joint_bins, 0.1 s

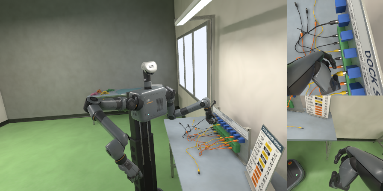R joints 14 106 -39 106 123 -47 -16, 424 -449 194, -38 17 -91, 89 34 -31, 12, tips 18 26 107, 26 66 109, 6 44 75, -13 40 67. L joints -23 20 35 129 34 -102 151, 333 538 187, 78 -4 -63, 61 -20 77, 7, tips 17 -30 108, 25 -63 109, 6 -44 75, -13 -40 67. Torso joints 811. Base. Camera 1197 -892 849, -79 58 -22, 60 79 -9

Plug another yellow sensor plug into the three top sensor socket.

128 128 128 128 128 128 128 33 128 128 128 128 128 128 128 128 128 128 128 128 129 128 126 126 126 130 128 19 128 128 128 128 128 128 128 128 128 128 128 128 128 128 128 128
